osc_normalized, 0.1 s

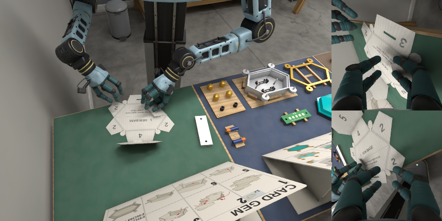R 302 -178 46, 17 55 -82, -25 -78 -57, 25, tips 19 -20 131, 19 21 132, -19 20 131, -19 -20 131. L 326 -42 31, 46 -56 -68, -25 66 -71, 24, tips 19 21 131, 19 -20 131, -19 -20 131, -19 20 131. Base. Camera 778 33 654, -57 -1 -82, -5 100 2

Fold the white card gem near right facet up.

[0.003, 0.005, -0.031, 0.000, 0.000, 0.000, 0.56, 0.000, 0.000, 0.000, 0.000, 0.000, 0.000, 0.000, 0.000, 0.000, 0.000, 0.000, 0.000, 0.000, 0.000, 0.000, 0.000, 0.000, 0.000, 0.39, 0.000, 0.000, 0.000, 0.000, 0.000, 0.000, 0.000, 0.000, 0.000, 0.000, 0.000, 0.000, 0.000, 0.000, 0.000]
